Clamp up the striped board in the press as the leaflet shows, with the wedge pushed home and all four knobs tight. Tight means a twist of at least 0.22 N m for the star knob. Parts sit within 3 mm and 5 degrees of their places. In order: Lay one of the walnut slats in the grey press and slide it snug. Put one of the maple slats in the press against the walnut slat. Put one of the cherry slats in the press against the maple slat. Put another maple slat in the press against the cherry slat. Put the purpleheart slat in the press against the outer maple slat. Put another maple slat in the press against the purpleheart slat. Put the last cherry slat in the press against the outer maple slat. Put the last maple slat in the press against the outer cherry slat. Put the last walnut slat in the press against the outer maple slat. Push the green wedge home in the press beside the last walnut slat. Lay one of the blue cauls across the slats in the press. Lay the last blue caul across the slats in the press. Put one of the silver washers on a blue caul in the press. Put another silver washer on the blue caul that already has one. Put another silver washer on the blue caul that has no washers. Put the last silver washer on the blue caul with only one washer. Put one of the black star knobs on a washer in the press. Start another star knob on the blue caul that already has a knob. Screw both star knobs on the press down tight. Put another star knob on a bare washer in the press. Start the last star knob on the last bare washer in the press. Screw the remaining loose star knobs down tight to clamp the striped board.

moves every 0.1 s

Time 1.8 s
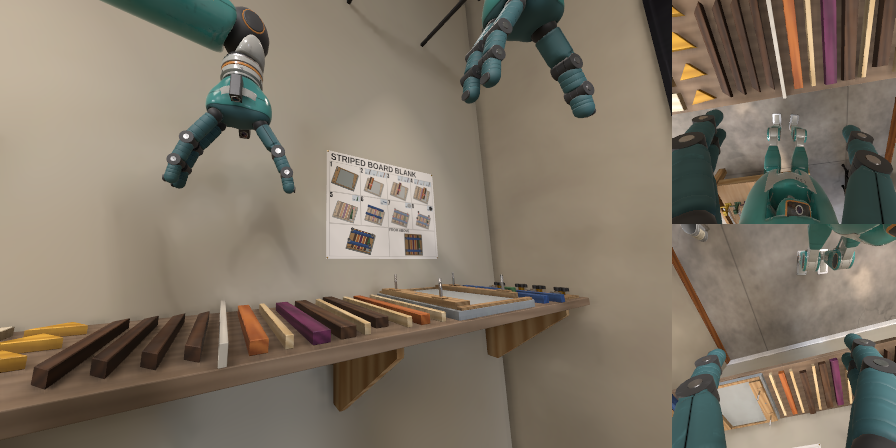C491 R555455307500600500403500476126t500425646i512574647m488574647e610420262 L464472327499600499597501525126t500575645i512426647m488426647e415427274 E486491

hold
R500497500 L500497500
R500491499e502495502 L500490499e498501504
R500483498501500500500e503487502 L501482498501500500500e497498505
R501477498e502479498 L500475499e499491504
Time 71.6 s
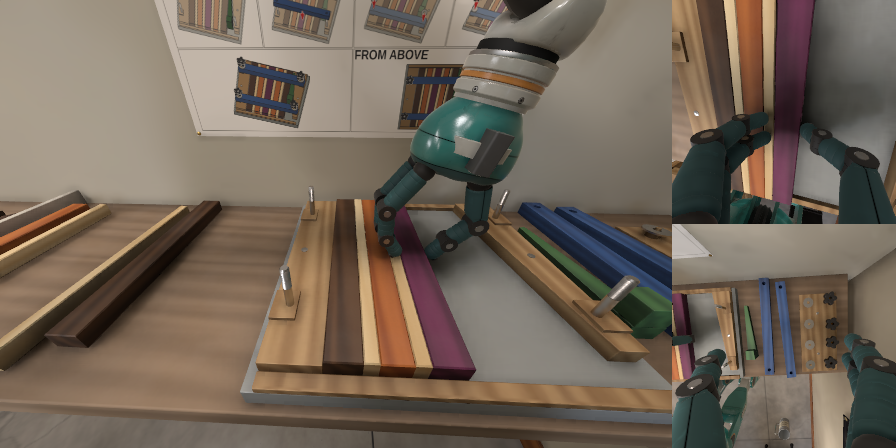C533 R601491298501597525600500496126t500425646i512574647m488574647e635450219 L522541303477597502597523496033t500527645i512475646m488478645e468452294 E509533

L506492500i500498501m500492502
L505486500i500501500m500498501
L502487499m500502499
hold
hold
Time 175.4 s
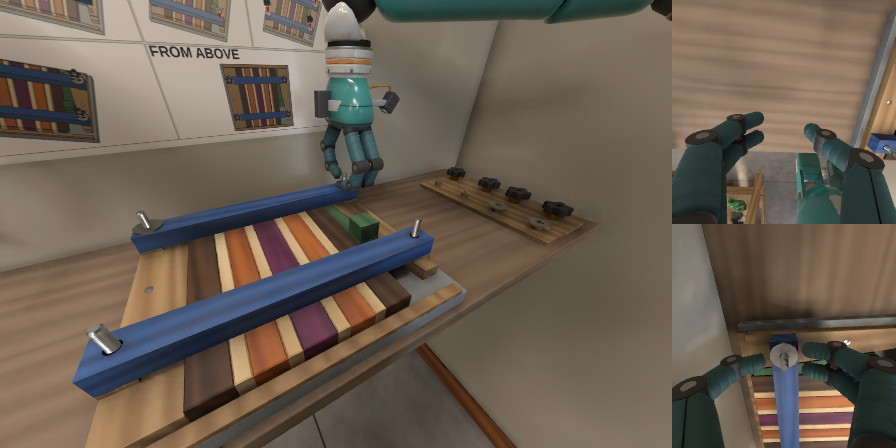C533 R504537338500600500548500412035t500473630i512525631m488525631e575479314 L413521261500600500588500547044t500531645i512470647m488470646e381430201 E478533

R504481500
R512477500
R525481500
R538489500e535487493
R548497500
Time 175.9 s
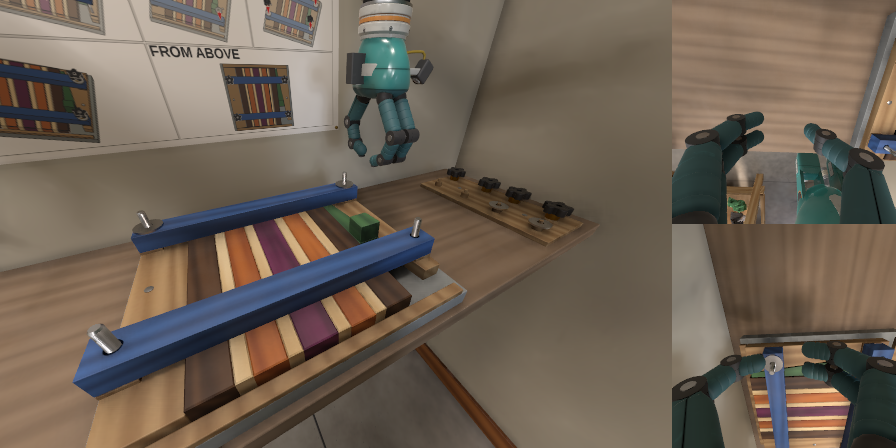C533 R517529339500600500548500412035t500473630i512525631m488525631e585472313 L413521261500600500588500547044t500531645i512470647m488470646e381430201 E478533

R551498501
R552498501
R551498501
R551499501
R550501501
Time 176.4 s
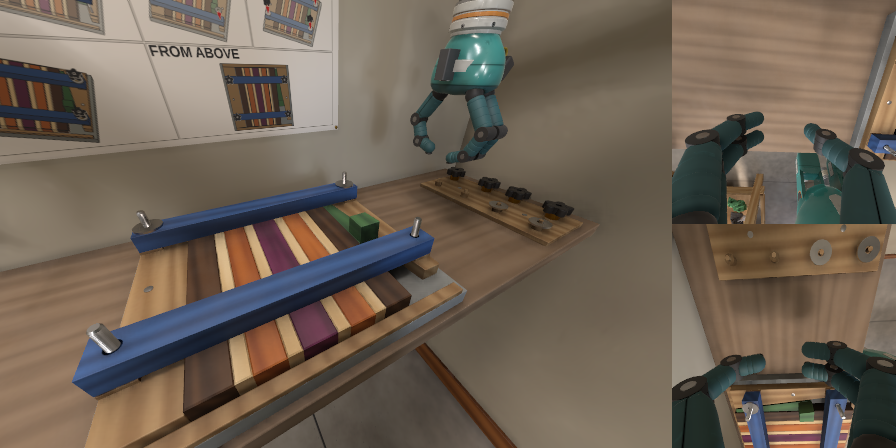C533 R545528339499600500548500412035t500473630i512525631m488525631e607467303 L413521261500600500588500547044t500531645i512470647m488470646e381430201 E478533

R550507501
R548514501
R545521501
R540527501
R532526501
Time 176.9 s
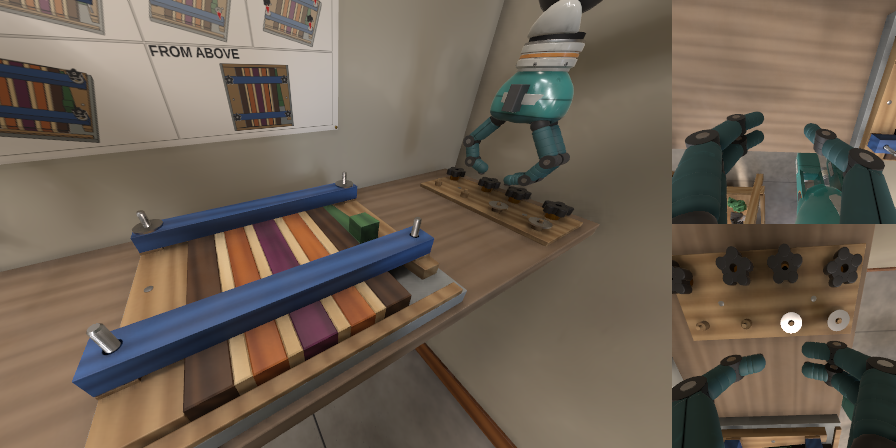C533 R569538340500600499548499412035t500473630i512525631m488525631e622463291 L413521261500600500588500547044t500531645i512470647m488470646e381430201 E478533

R522519500501499499500
R513511500
R505505500500500500500
hold
hold
hold
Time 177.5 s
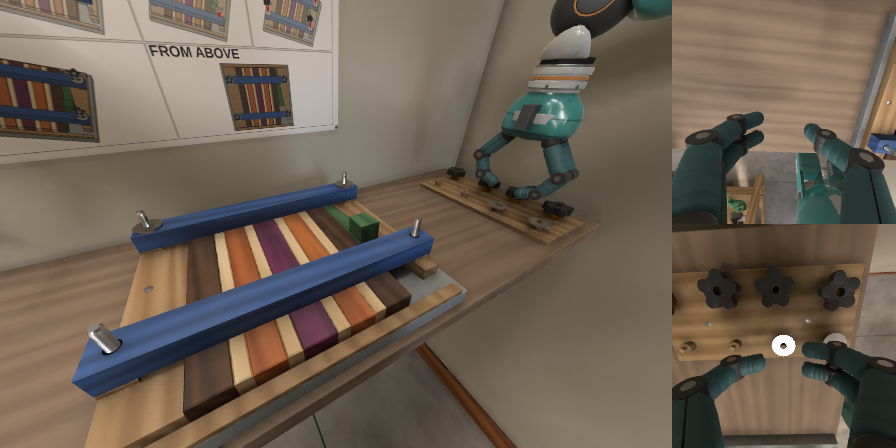C533 R574542340500600500548500412035t500473630i512525631m488525631e624463288 L413521261500600500588500547044t500531645i512470647m488470646e381430201 E478533

hold
R500508500
R500516501
R500519501
R500517500
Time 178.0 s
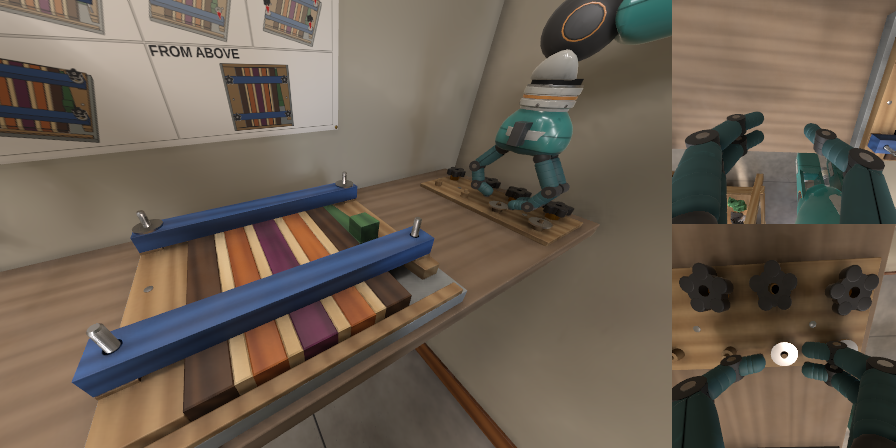C533 R574548340500600500548500412035t500473630i512525631m488525631e623466289 L413521261500600500588500547044t500531645i512470647m488470646e381430201 E478533

R500510500
hold
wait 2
Rt500508500i500495500m500495500
hold
Ri500495500m500495500
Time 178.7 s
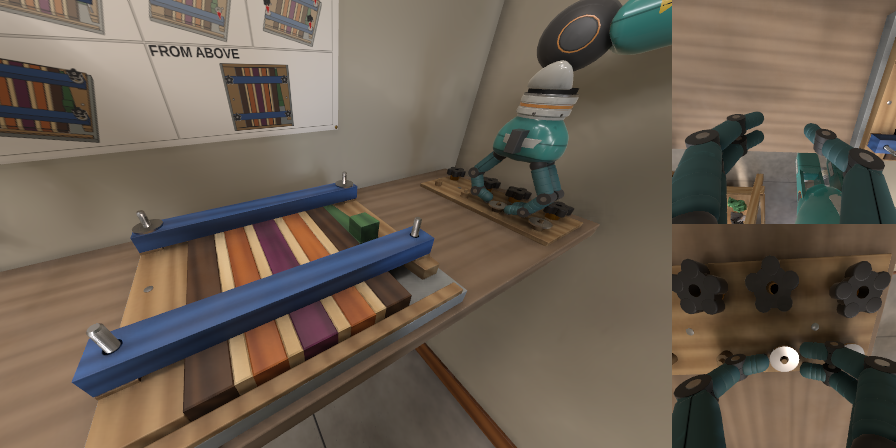C533 R574550340500600500548500412029t500477630i512523631m488523631e623467290 L413521261500600500588500547044t500531645i512470647m488470646e381430201 E478533

Ri500495500m500495500
Ri500495500m500495500
Rt500496500i500495500m500499500
Rt500499499i500500499m500499499
Rt500502498i500500499m500499499
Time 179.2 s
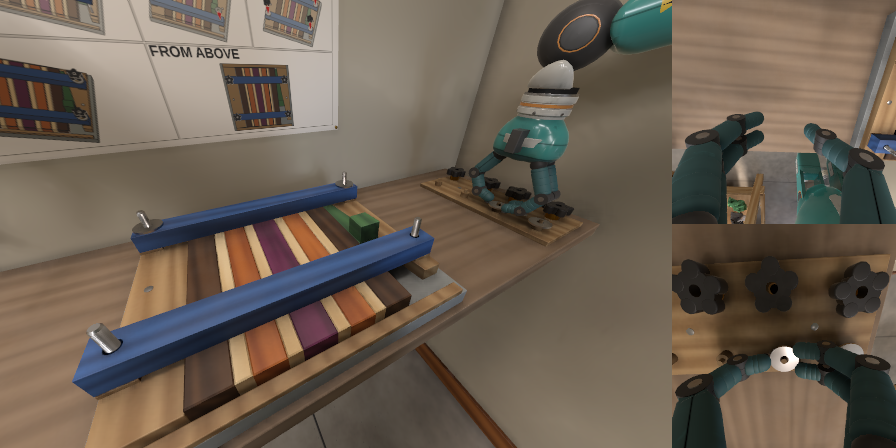C533 R574550340500600500548500412022t500478630i512516631m488518631e623467290 L413521261500600500588500547044t500531645i512470647m488470646e381430201 E478533

R500498500t500504498i500499499m500497499
R500494500t500503499
R499486499
R497476498i500498499m500497499
R488469493t500503499
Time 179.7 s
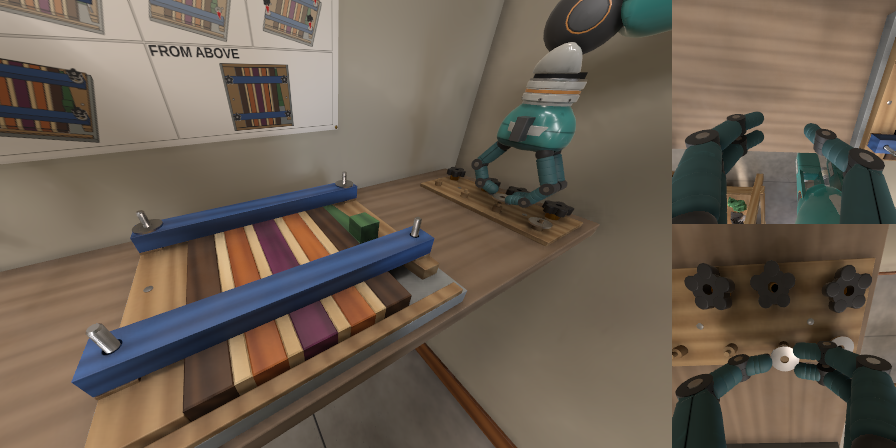C533 R574546340500600500548500412020t500480629i512517630m488518630e624465289 L413521261500600500588500547044t500531645i512470647m488470646e381430201 E478533

R476468485
R466472478i500498500
R460475475m500497499e490495510
R458482473t500504499
R457488473
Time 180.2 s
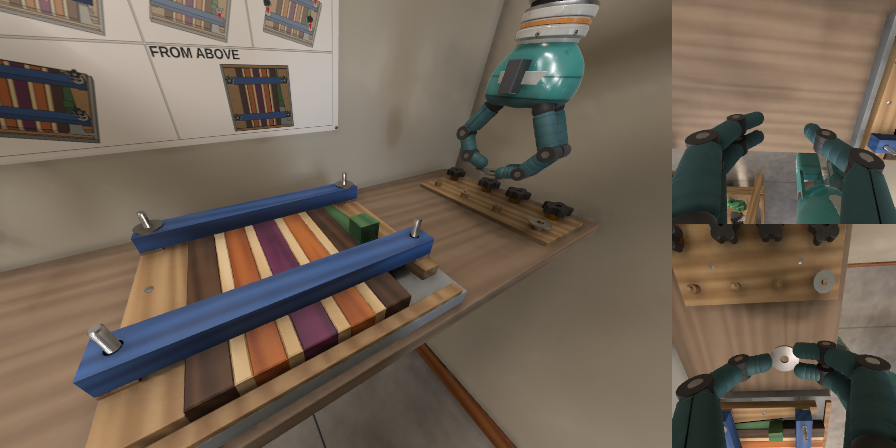C533 R555530329500600501548500412020t500480630i512516630m488517630e620462292 L413521261500600500588500547044t500531645i512470647m488470646e381430201 E478533

R455495472
R454498472
R455500471
R456501472
R455501472
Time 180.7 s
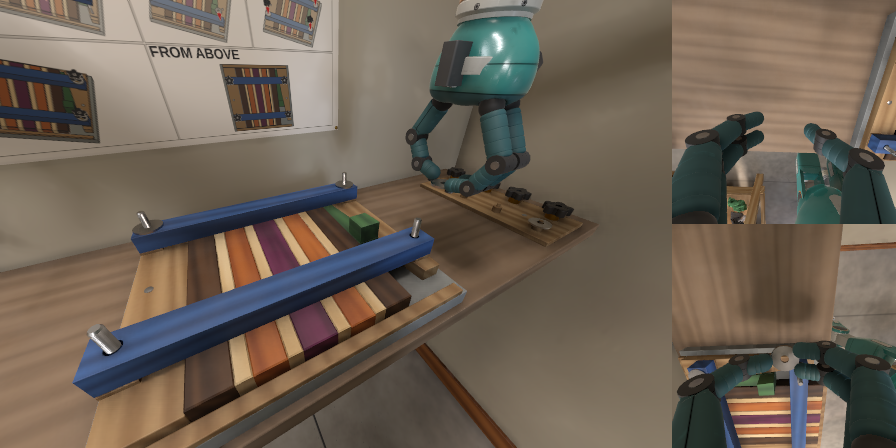C533 R531528313500600500548500412020t500480630i512516631m488517630e605469304 L413521261500600500588500547044t500531645i512470647m488470646e381430201 E478533

R455501472499500500500e457511522
R454501472
R454501472
R455500471
R456500472
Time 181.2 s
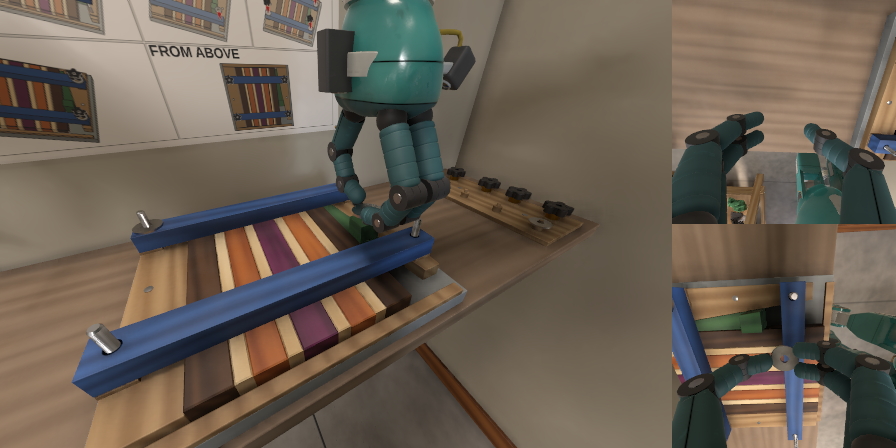C533 R509529299500600500548500412020t500480630i512516631m488517630e579475314 L413521261500600500588500547044t500531645i512470647m488470646e381430201 E478533

R455501472
R455501472
R455501472
R455501472
R455500472
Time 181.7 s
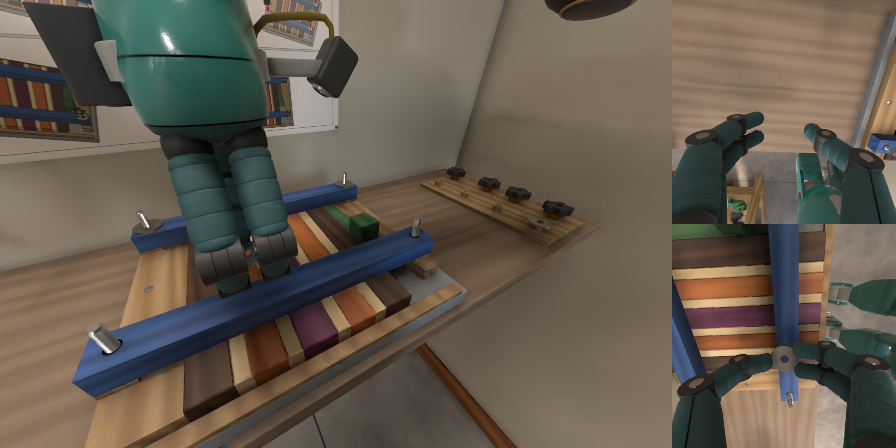C533 R482529282500600500548500412020t500480630i512516631m488517630e549478314 L413521261500600500588500547044t500531645i512470647m488470646e381430201 E478533

R456500472
R462500476
R473501483
R485501491
R494500496
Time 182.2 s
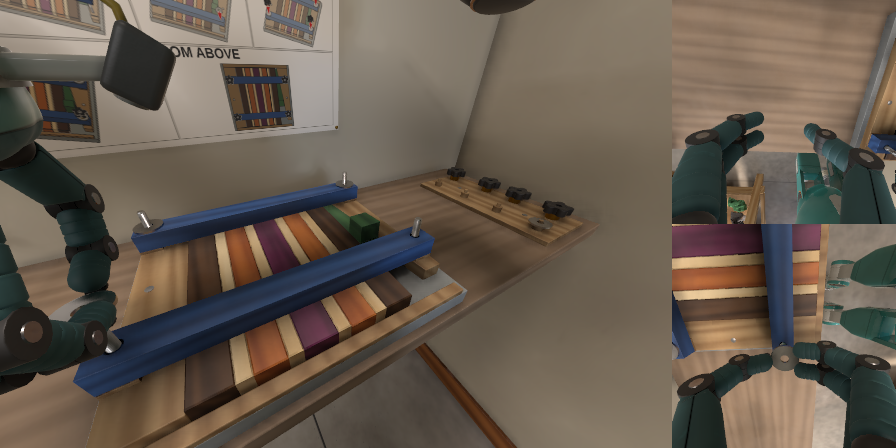C533 R465529271500600500548500412020t500480630i512516631m488517630e530478308 L413521261500600500588500547044t500531645i512470647m488470646e381430201 E478533

hold
hold
hold
hold
R500506502t500504497i500497499
R500511502
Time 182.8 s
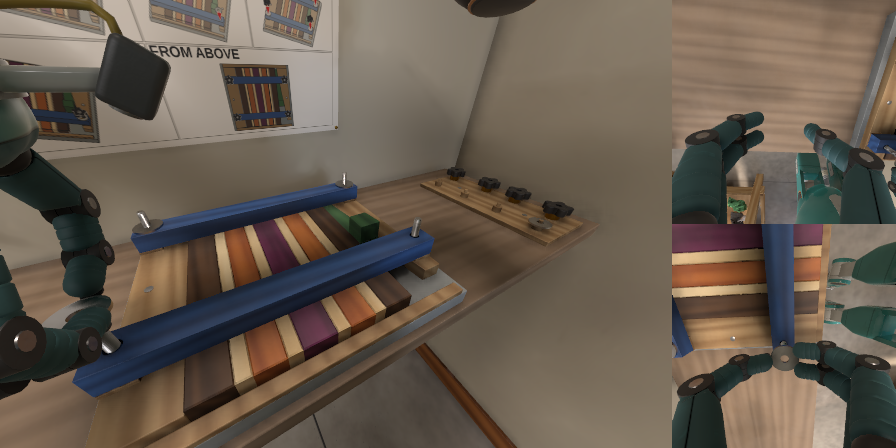C533 R465531271500600500548500412020t500480630i512516631m488517630e530479308 L413521261500600500588500547044t500531645i512470647m488470646e381430201 E478533

R500513502
R500513500
R500514500
R500513500
R500508500
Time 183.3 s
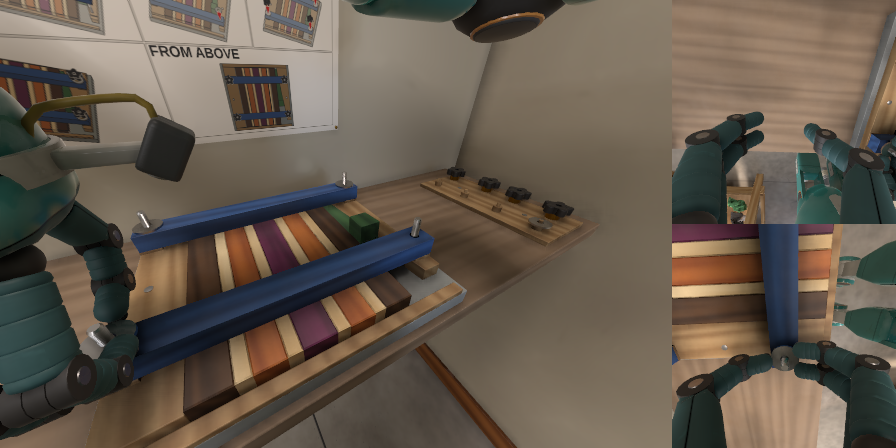C533 R465538271500600500548500412020t500480630i512516631m488517630e530483307 L413521261500600500588500547044t500531645i512470647m488470646e381430201 E478533

hold
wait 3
Rt500502499i500499500m500499500
Rt500499500i500499500m500499500
Rt500498500i500502500m500502500
Rt500497500i500503500m500503500
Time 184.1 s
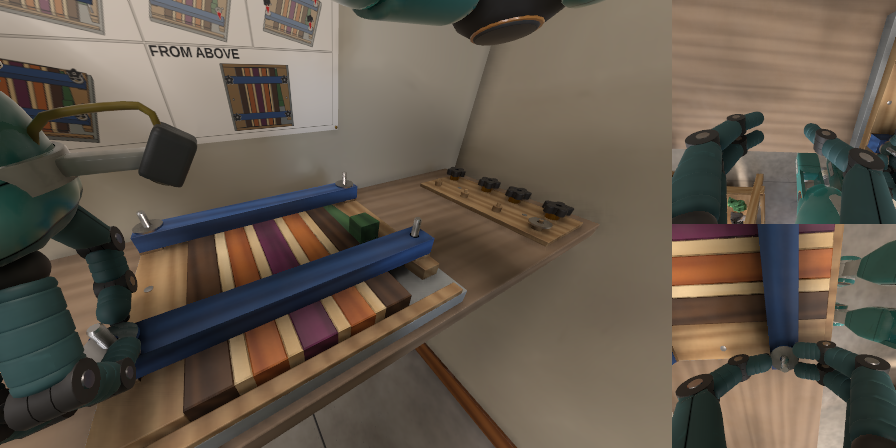C533 R465538272500600500548500412021t500479630i512517631m488518631e530483307 L413521261500600500588500547044t500531645i512470647m488470646e381430201 E478533

Rt500495500i500506500m500506500
Rt500495500i500508500m500507500
hold
hold
hold
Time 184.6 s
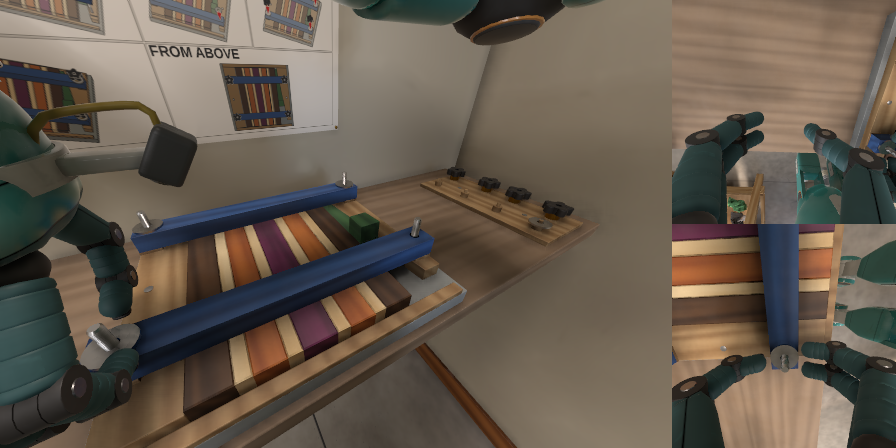C533 R465538272500600500548500412035t500473630i512525631m488525631e530483307 L413521261500600500588500547044t500531645i512470647m488470646e381430201 E478533

hold
R500495500
R500487500
R505481502
R513477505
R525480511
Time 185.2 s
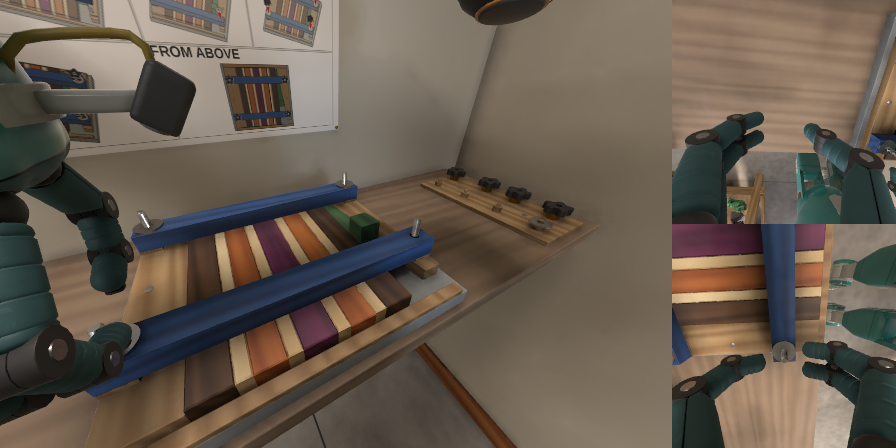C533 R467531273499600500548500412035t500473630i512526631m488526631e532479309 L413521261500600500588500547044t500531645i512470647m488470646e381430201 E478533

R537489517
R545497521
R548498522
R548497522
R548497522
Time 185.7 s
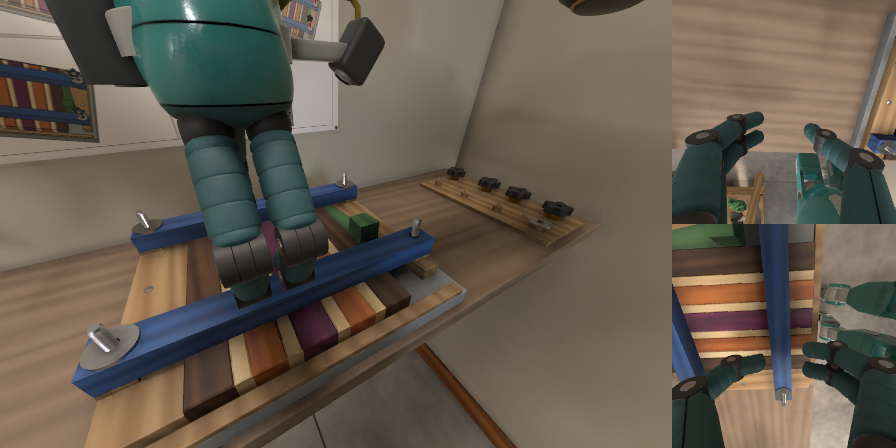C533 R490527284499600500548500412035t500473630i512526631m488526631e558477315 L413521261500600500588500547044t500531645i512470647m488470646e381430201 E478533

R547498521
R547498521500500499500
R548498522
R548499522
R548500522
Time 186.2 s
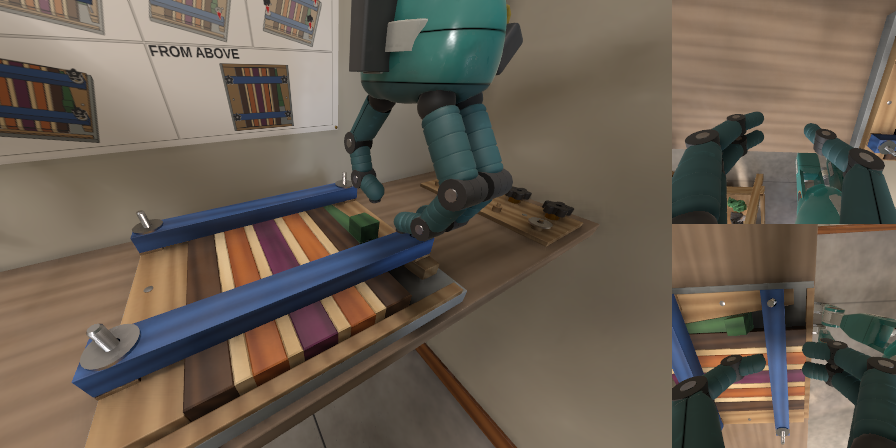C533 R513526294499600500548500412035t500473630i512526631m488526631e589473311 L413521261500600500588500547044t500531645i512470647m488470646e381430201 E478533

R548501522
R548501522
R548501522e547478470
R548500522
R547500522
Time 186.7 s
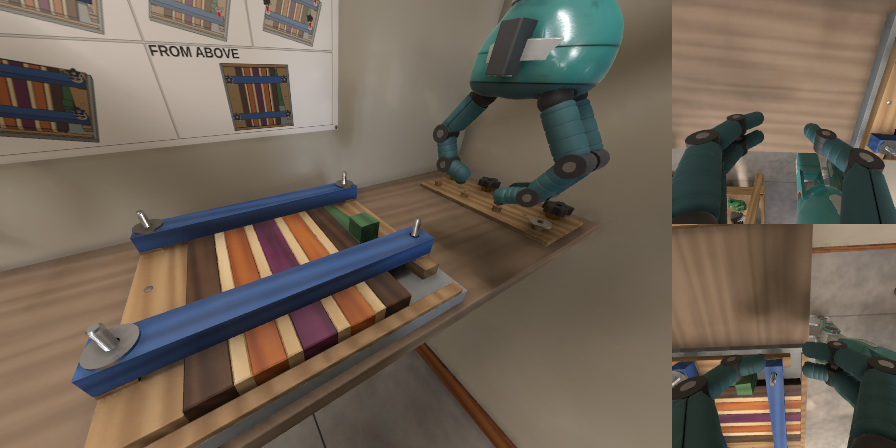C533 R542526308500600499548500412035t500473630i512526631m488526631e616463296 L413521261500600500588500547044t500531645i512470647m488470646e381430201 E478533

R547501522
R547503522
R546507521501501500500
R545514521
R542522520
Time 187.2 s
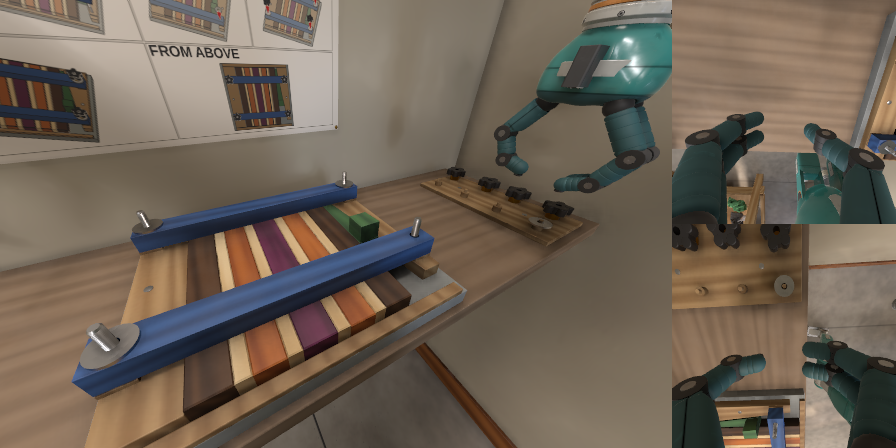C533 R565529318500600500547500412035t500473630i512526631m488526631e629453281 L413520261500600500588500547044t500531645i512470647m488470646e381430201 E478533

R537529518
R529528514
R521521509
R512512505
R504505502
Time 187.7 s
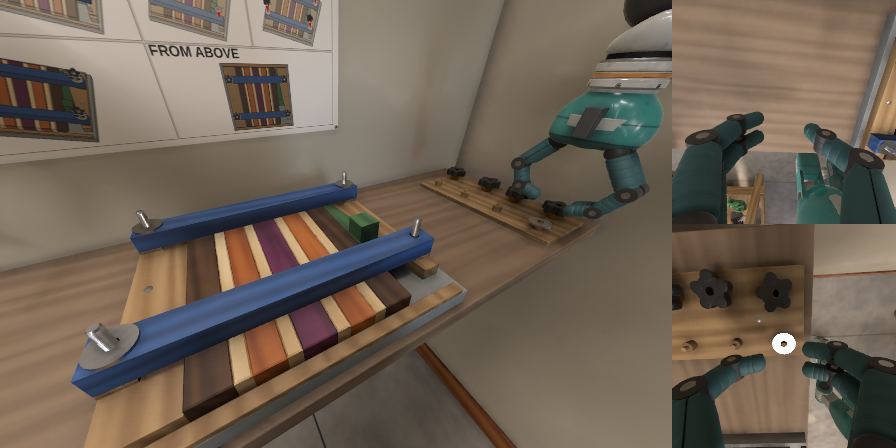C533 R581542326500600500548500412035t500473630i512526631m488526631e631453278 L413520261500600500588500547044t500531645i512470647m488470646e381430201 E478533

hold
hold
R500500500
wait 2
R500508499
R500516499
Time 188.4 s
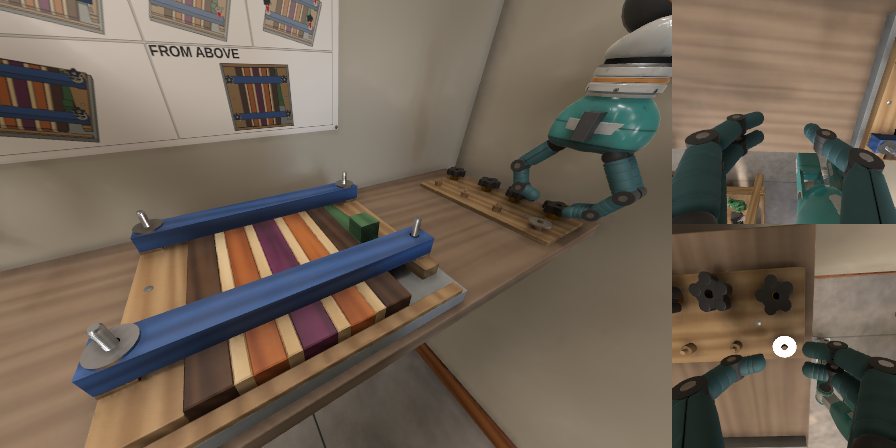C533 R582543326500600500547500412035t500473630i512526631m488526631e631454278 L413520261500600500588500547044t500531645i512470647m488470646e381430201 E478533

R499519500
R499516500
R500509500
hold
hold
hold
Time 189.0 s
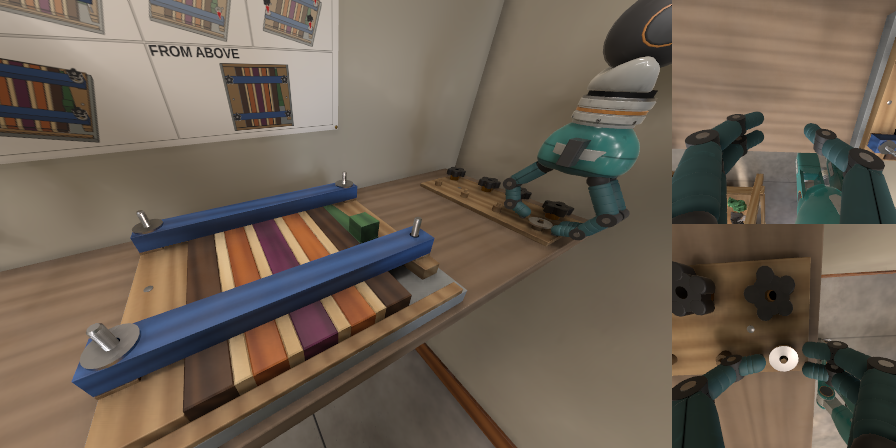C533 R581550326500600500548500412035t500473630i512526631m488526631e630458280 L413520261500600500588500547044t500531645i512470647m488470646e381430201 E478533

Rt500507500i500495500m500495500
hold
Ri500495500m500495500
Ri500495500m500495500
Rt500501500i500495500m500495500
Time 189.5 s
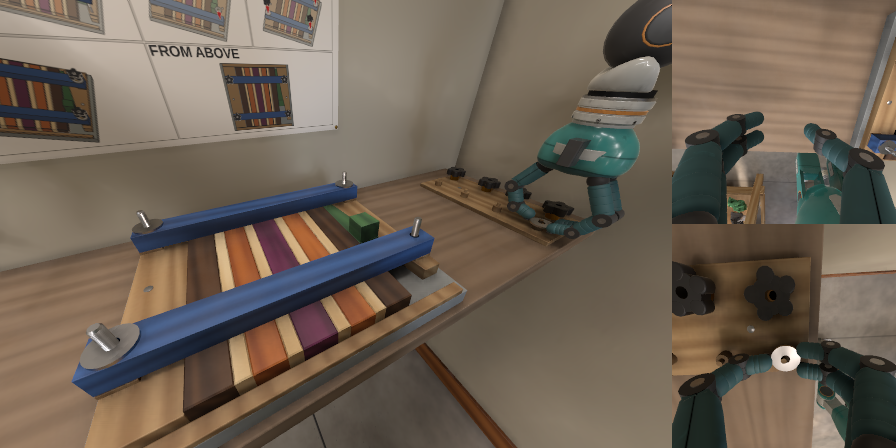C533 R581550326500600500548500412022t500480630i512519631m488519631e630458280 L413520261500600500588500547044t500531645i512470647m488470646e381430201 E478533

Rt500496500i500495500m500495500
Rt500498500i500499500m500499500
R500501500t500501499i500499499m500499499
Rt500504498i500499498m500499498
hold
R500498500t500504499i500497499m500497499
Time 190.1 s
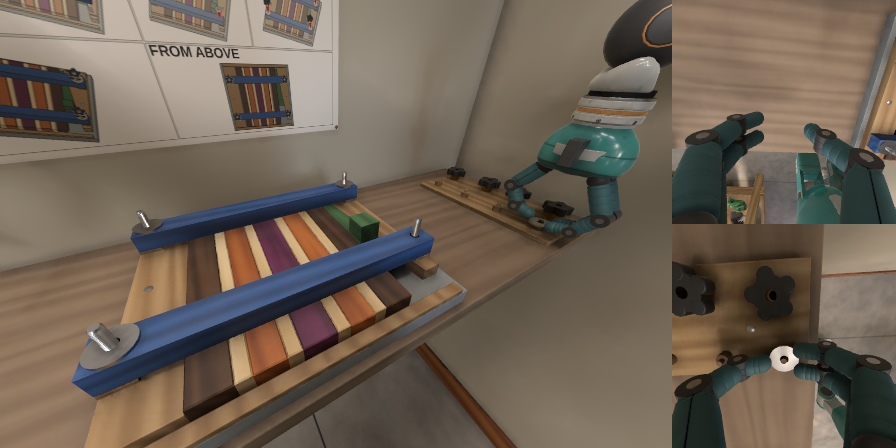C533 R581550326500600500548500412020t500479629i512516630m488517630e630458280 L413521261500600500588500547044t500531645i512470647m488470646e381430201 E478533

R500494500
R498485500i500498500
R496474498i500498500
R486467494
R471467489
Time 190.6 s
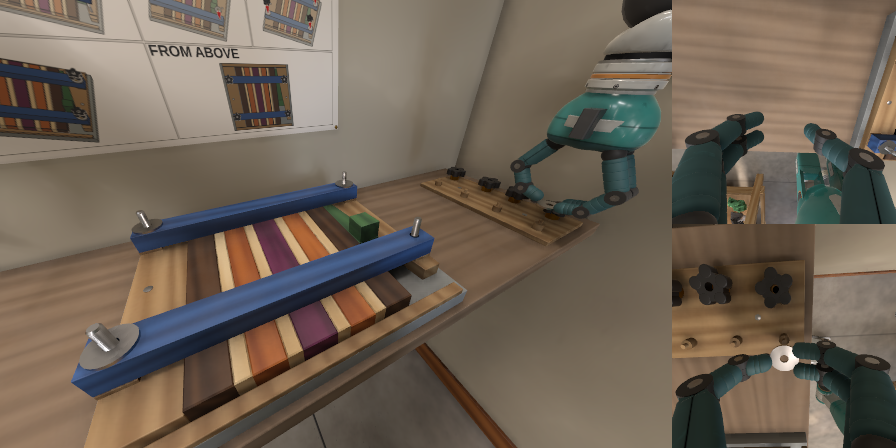C533 R579540324500600500547500412019t500480630i512516630m488517630e631453278 L413520261500600500588500547044t500531645i512470647m488470646e381430201 E478533

R460471485
R455476483499500500500e489507518
R452483482
R450490481
R449496480
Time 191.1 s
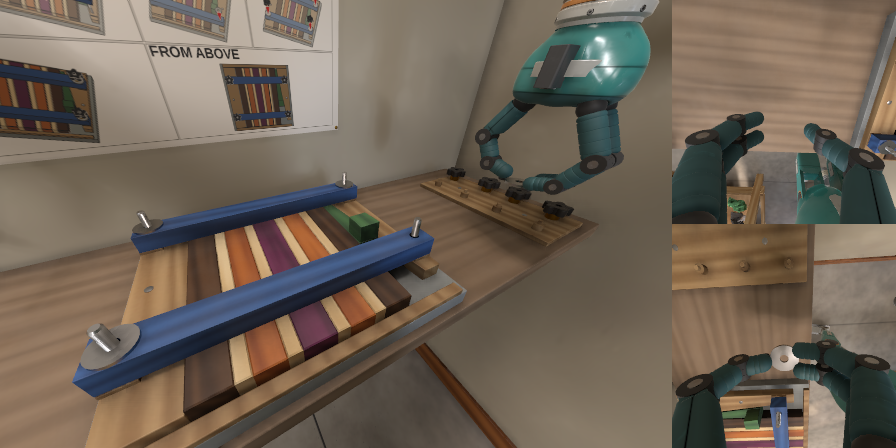C533 R554528315500600500547500412019t500480630i512516630m488517630e623459289 L413521261500600500588500547044t500531645i512470647m488470646e381430201 E478533

R449500481
R448502480
R450502480e456520532
R457501484
R469501488
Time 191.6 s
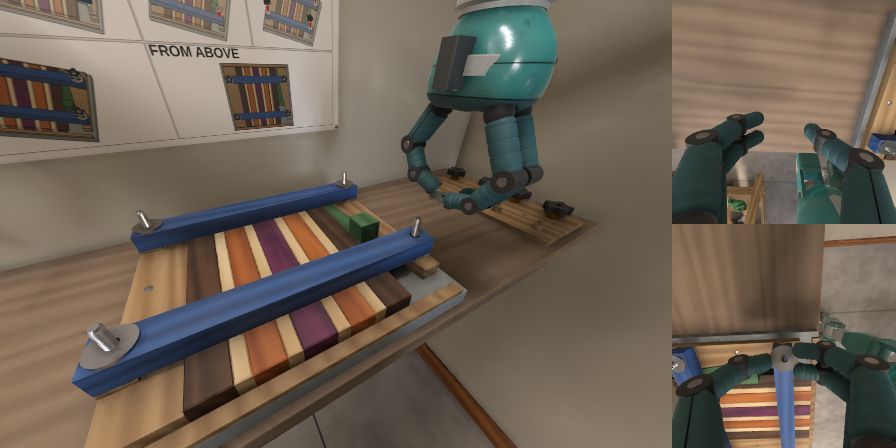C533 R528528305500600500547500412019t500480630i512516630m488517630e603471306 L413521261500600500588500547044t500531645i512470647m488470646e381430201 E478533

R482501493
R493500497
hold
hold
hold
hold
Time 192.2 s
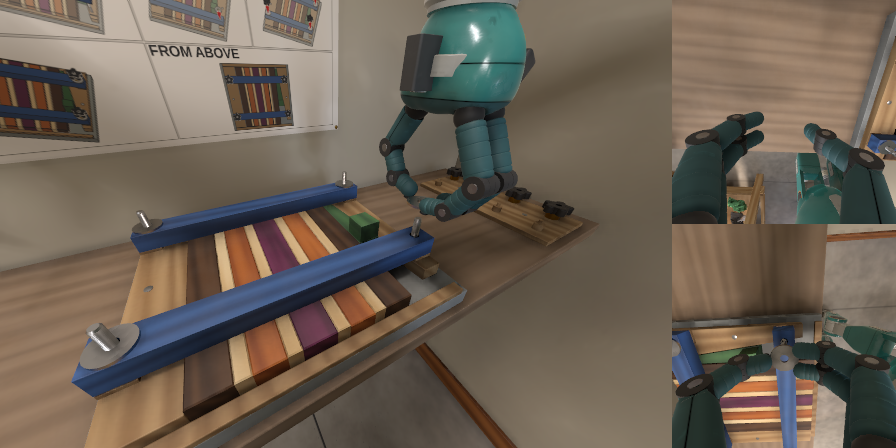C533 R523529303500600500547500412019t500480630i512516630m488517630e598472308 L413520261500600500588500547044t500531645i512470647m488470646e381430201 E478533

R501505501
R501510501
R501511500
R500510500
R500511500
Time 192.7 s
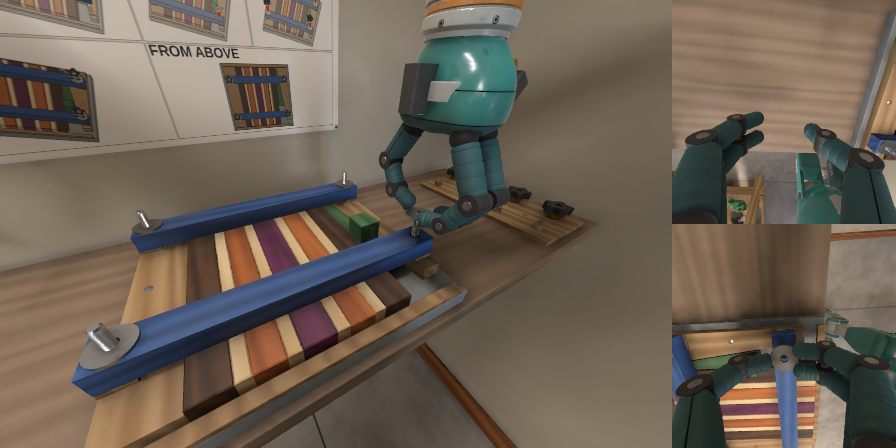C533 R523532303500600500547500412019t500480630i512516630m488517630e598475308 L413520261500600500588500547044t500531645i512470647m488470646e381430201 E478533

R500512500
R500511500
R500510500
R500506500
R500502500
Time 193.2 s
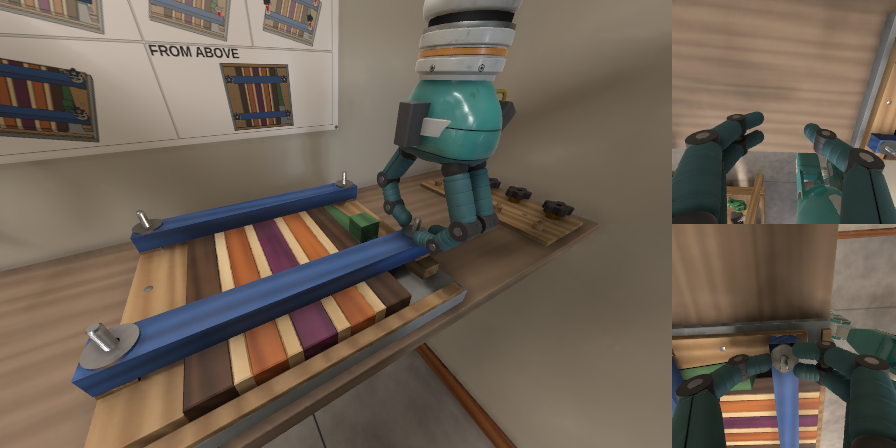C533 R524538303500600500547500412019t500480630i512516630m488517630e598478307 L413520261500600500588500547044t500531645i512470647m488470646e381430201 E478533

hold
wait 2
Rt500502499m500499500
Rt500499500i500499500m500499500
Rt500498500i500502500m500502500
Rt500497500i500503500m500503500
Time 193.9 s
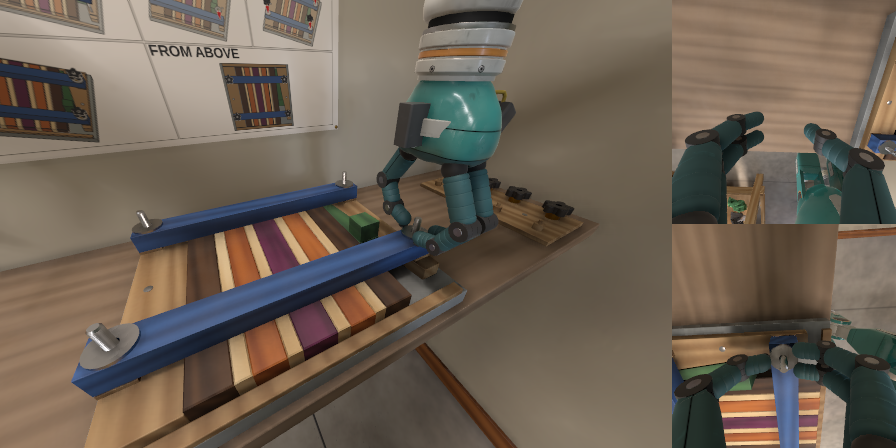C533 R524538303500600500547500412021t500478630i512517630m488517630e598478307 L413520261500600500588500547044t500531645i512470647m488470646e381430201 E478533

Rt500496500i500505500m500505500
Rt500490500i500512500m500511500
Rt500489501i500514501m500514501
hold
Ri500506501m500506501
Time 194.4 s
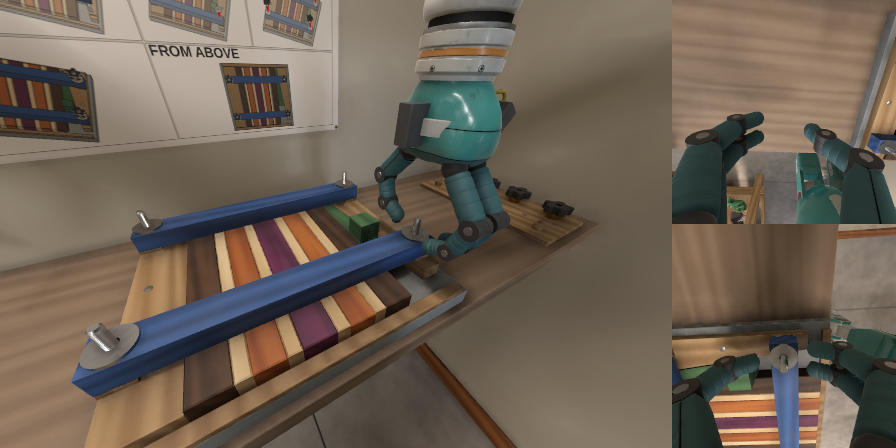C533 R524538303500600500547500412048t500466630i512531631m488532631e598478307 L413520261500600500588500547044t500531645i512470647m488470646e381430201 E478533

hold
R500495500
R500487500
R506478504
R516471509
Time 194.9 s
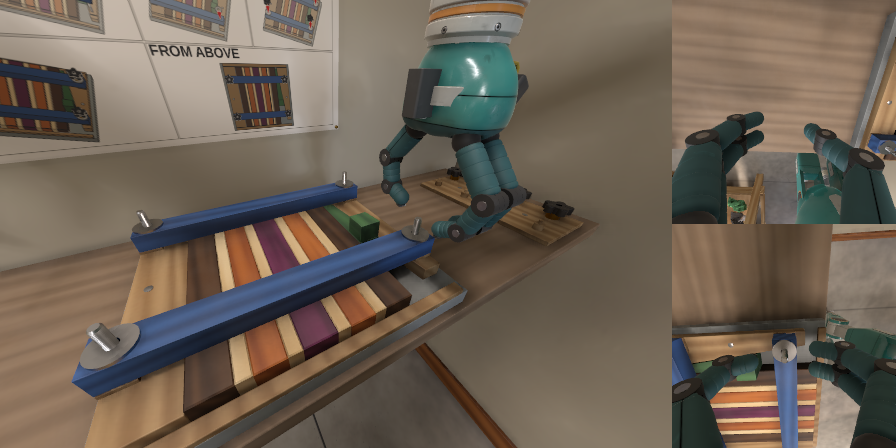C533 R525531304500600500547500412050t500466631i512532632m488532632e599475307 L413521261500600500588500547044t500531645i512470647m488470646e381430201 E478533

R522471511
R519479509
R512489506
R505496503
hold
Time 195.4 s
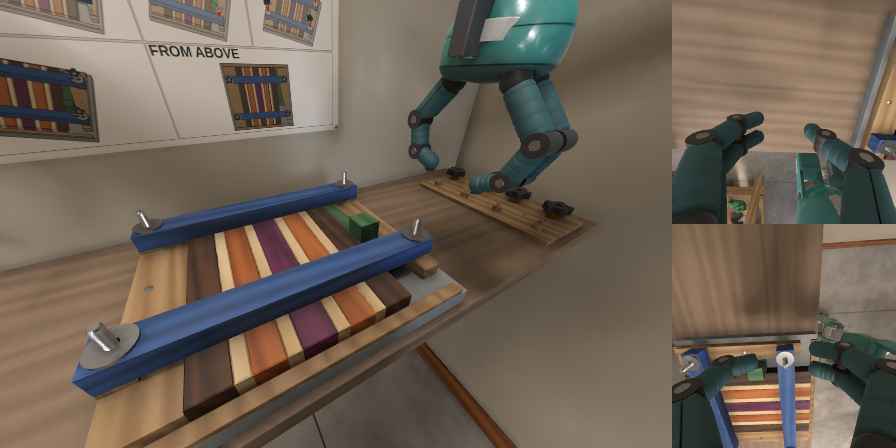C533 R532523308500600500547500412050t500466631i512532632m488532632e607467303 L413521261500600500588500547044t500531645i512470647m488470646e381430201 E478533

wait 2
Rt500499502i500502502m500502502
Rt500491509i500511509m500511509
Rt500477515i500526515m500526515
Rt500470513i500533512m500532512
Rt500473506i500528505m500528505
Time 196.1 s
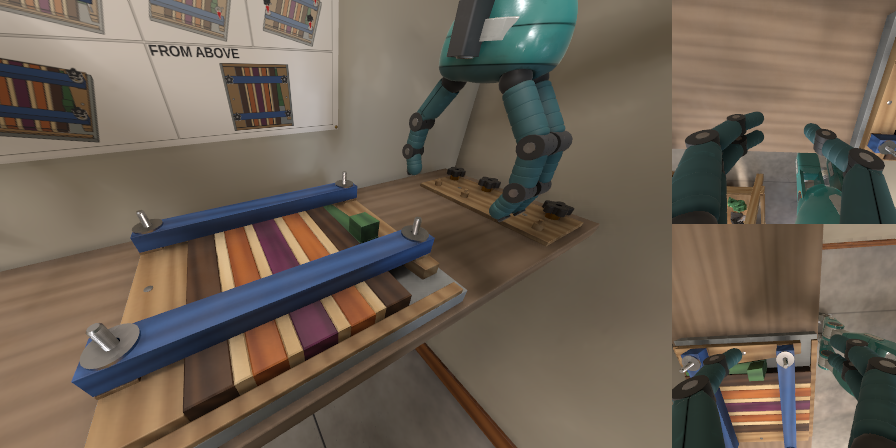C533 R532523308500600500547500412107t500439647i512563647m488563647e607467303 L413520261500600500588500547044t500531645i512470647m488470646e381430201 E478533

Rt500482500m500515501
Rt500490499i500507500m500507500
Ri500502500
hold
R502500504500501500500t500509500i500491500m500491500
R506501510500504500500t500512500i500488500m500488500
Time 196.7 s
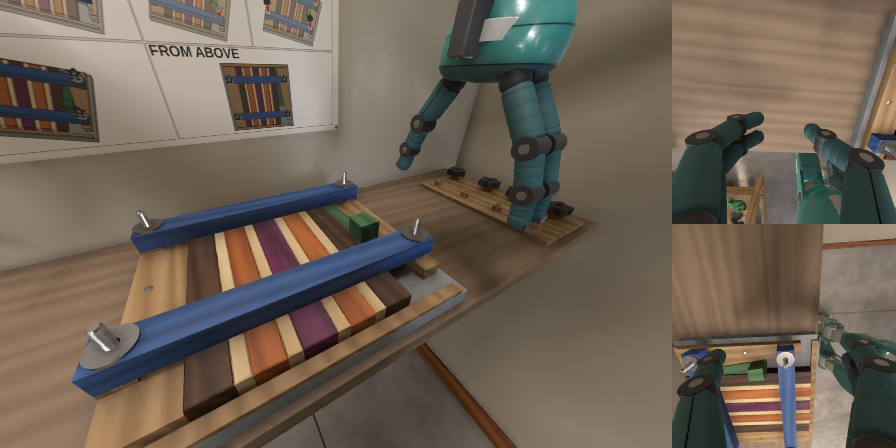C533 R533523309500600500547500412126t500427646i512571647m488571647e607467303 L413520261500600500588500547044t500531645i512470647m488470646e381430201 E478533

R511501520500508500500t500510499i500489499m500489499
R517502531500512500500t500508499i500489499m500490499
R522502540500516500500t500507500i500489500m500489500
R524502543500517500500t500506500i500488500m500488500
R524502543500517500500t500506500i500487500m500487500
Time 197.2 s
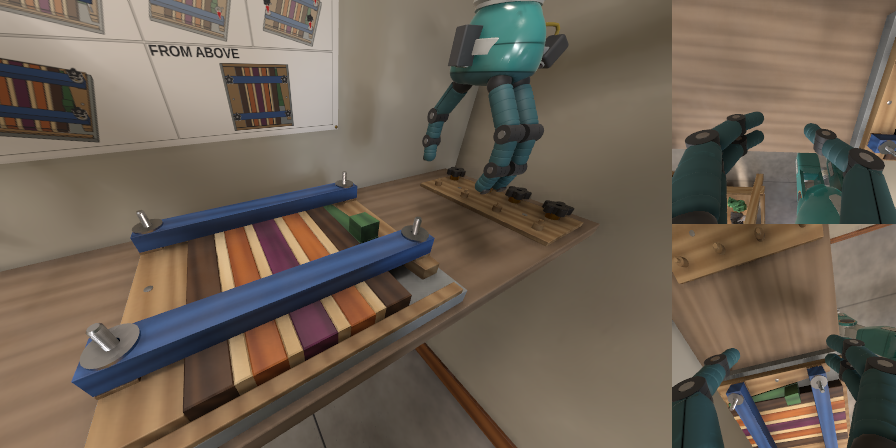C533 R542525326500600499525499403093t500442646i512552647m488552647e612466300 L413520261500600500588500547044t500531645i512470647m488470646e381430201 E478533

R525503544501517500500t500507500i500488500m500488500
R525503544501517500500t500508500i500488500m500488500
R525502544500518500500t500508500i500488500m500488500
R524503544500518500500t500509500i500489500m500489500e493500505
R523504543501517500500t500509500i500495500m500495500
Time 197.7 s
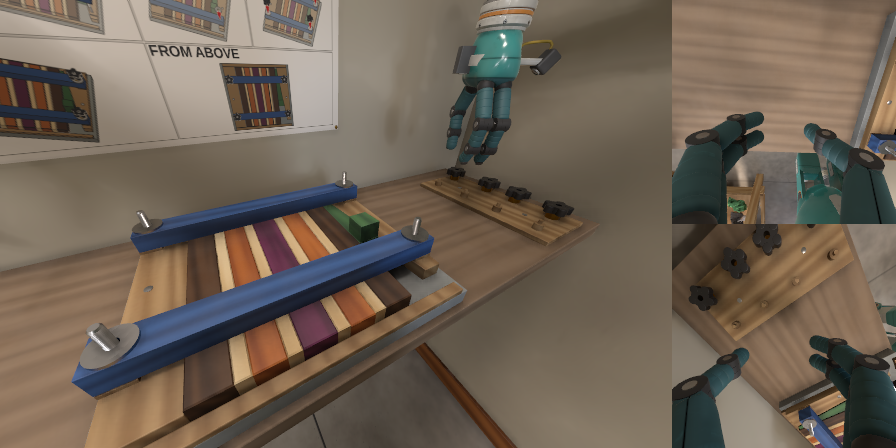C533 R555526350500600499492499400064t500453646i512534647m488534647e611466300 L413521261500600500588500547044t500531645i512470647m488470646e381430201 E478533

R523507543501517500500t500509500i500496500m500496500
R523512542501518499500t500511500m500497500
R523516541501518499500t500502500i500497500
R521519538501517500500t500513497i500488498m500488498
R517519531501514500500t500503499i500499500m500499500
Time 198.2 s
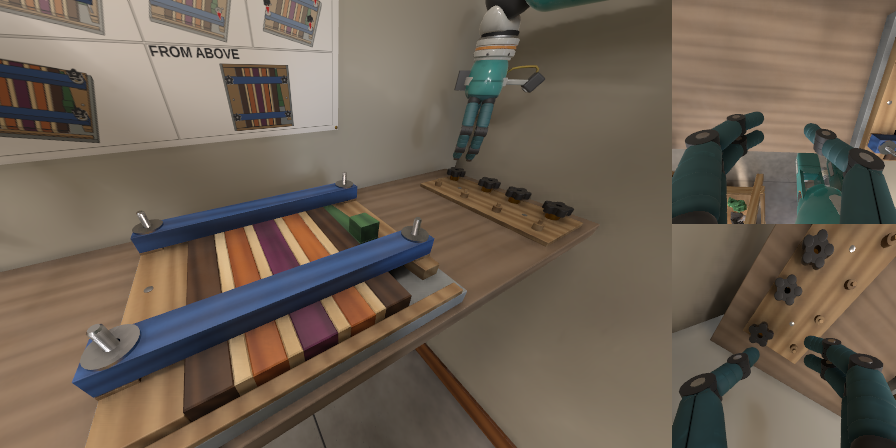C533 R568533372500600499461499408045t500465645i512528646m488528646e602471306 L413521261500600500588500547044t500531645i512470647m488470646e381430201 E478533

R511515522501510500500t500513497i500493498m500493498
R506508513501506499500t500499501i500505501m500505501
R502503505
hold
hold
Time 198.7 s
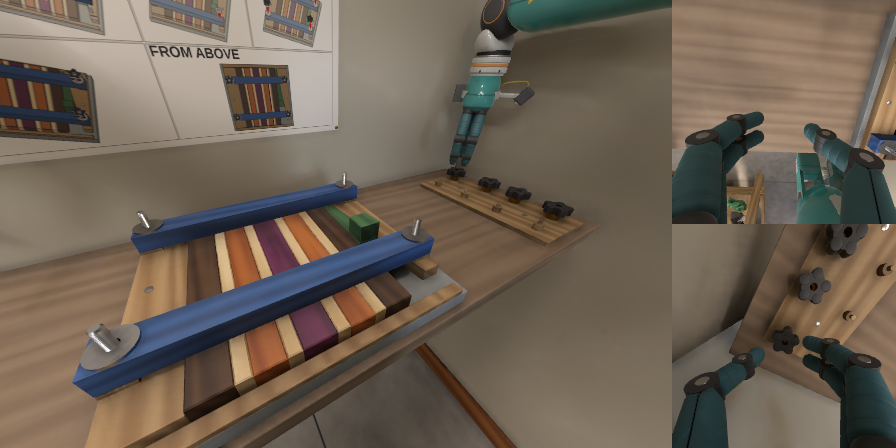C533 R571538378500600500451500413042t500469645i512529647m488529647e597474308 L413521261500600500588500547044t500531645i512470647m488470646e381430201 E478533

R500500500
hold
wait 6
R500504500
R501509500
R501515500
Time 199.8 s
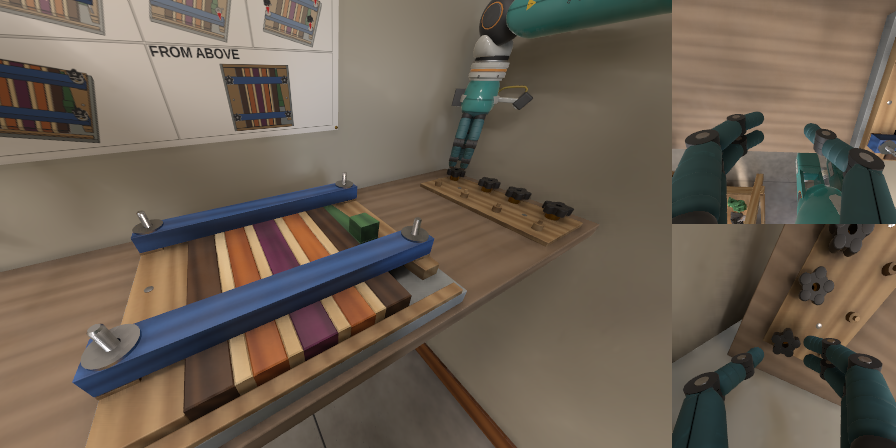C533 R571540378500600500452500412043t500469645i512529647m488530647e597474308 L413521261500600500588500547044t500531645i512470647m488470646e381430201 E478533

R501517500
R501515500
R500510500
R500506500
hold
